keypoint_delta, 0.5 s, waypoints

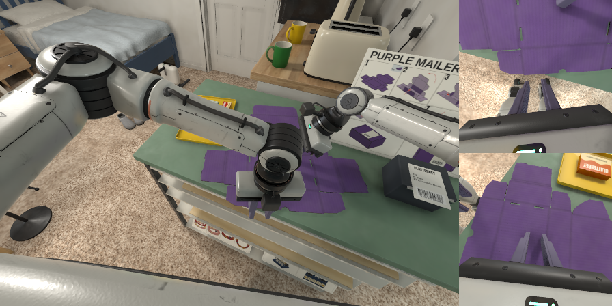R 162 485 361, -48 88 4, 8 -1 100, 30. L 79 475 174, 0 100 -2, 100 0 0, 30. Base. Head 8 52. Camera 504, 0 79 62, 100 0 0

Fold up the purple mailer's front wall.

R499510500503501499503501499 L500500502500500500500500500 B500500500 E501500
